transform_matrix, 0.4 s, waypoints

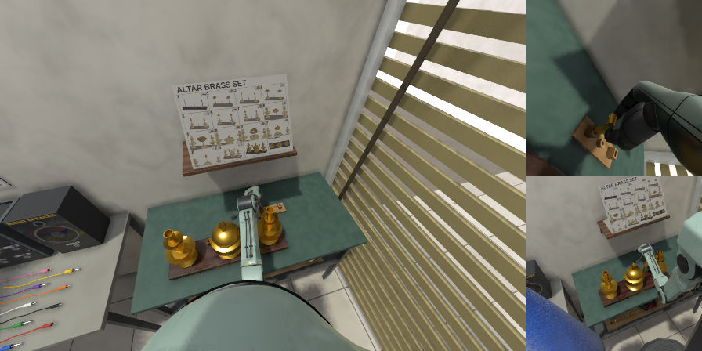R 686 -119 102, 7 -44 -90, 100 8 4, 6, tips 20 38 148, 21 74 150, 8 52 82, -13 48 73. Base. Head -12 46. Camera 108 -17 936, 67 -15 -72, -21 -98 0
matrix: -0.056 0.996 0.071 0.686 0.896 0.081 -0.436 -0.119 -0.440 0.039 -0.897 0.102; gripper: 0.006; thumb: 0.020 0.038 0.148; index: 0.021 0.074 0.150; middle: 0.008 0.052 0.082; ring: -0.013 0.048 0.073
base: 0.000 0.000 0.000
head: -0.215 0.810

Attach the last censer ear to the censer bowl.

matrix: -0.056 0.996 0.072 0.685 0.896 0.082 -0.436 -0.118 -0.441 0.040 -0.897 0.139; gripper: 0.000; thumb: 0.021 0.051 0.144; index: 0.023 0.061 0.146; middle: 0.008 0.052 0.078; ring: -0.013 0.050 0.068
